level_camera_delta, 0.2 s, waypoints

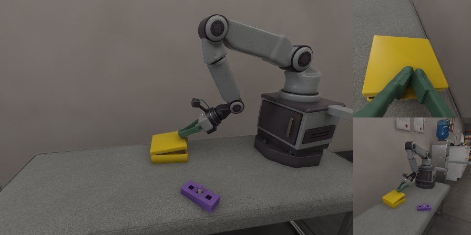R 19 309 624, -80 57 18, 22 0 98, 0. Camera 395, 0 37 93, 100 1 0

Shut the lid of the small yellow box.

R504513501500500500500
